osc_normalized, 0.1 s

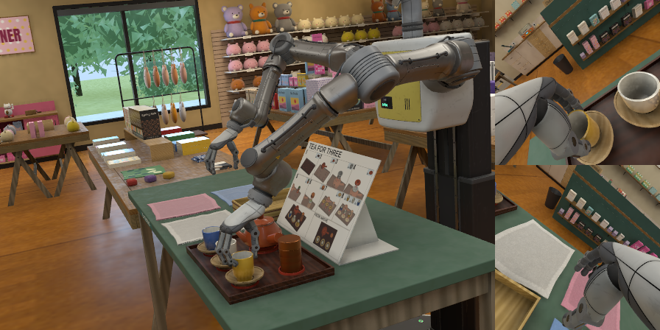R 572 -468 164, 0 0 -100, 100 1 0, 77, tips 11 4 134, 25 97 136, 7 97 136, -11 98 132. L 767 183 80, 0 0 -100, -100 0 0, 48, tips 13 -15 134, 25 -77 136, 6 -82 135, -11 -74 131. Base. Camera 1161 1380 593, -34 -92 -21, -92 37 -11

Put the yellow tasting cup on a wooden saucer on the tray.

[0.000, 0.000, 0.000, 0.000, 0.000, 0.000, -0.49, 0.000, 0.000, 0.000, 0.000, 0.000, 0.000, 0.000, 0.000, 0.000, 0.000, 0.000, 0.000, -0.001, 0.001, -0.006, 0.000, 0.000, 0.000, 0.35, 0.000, 0.000, 0.000, 0.000, 0.000, 0.000, 0.000, 0.000, 0.000, 0.000, 0.000, 0.000, 0.000, 0.000, 0.000]
